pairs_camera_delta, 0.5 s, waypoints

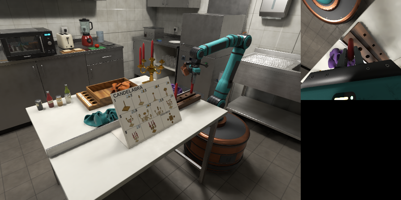R 336 -147 1397, -2 88 47, 16 47 -87, 20. Base. Camera 663, 2 -88 -47

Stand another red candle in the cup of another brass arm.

position x=+1 y=-31 z=-16 rotation rx=+0.1 ry=+0.0 rz=+0.1 grip=-20 | base forward=+0 left=+0 turn_left=+0.0
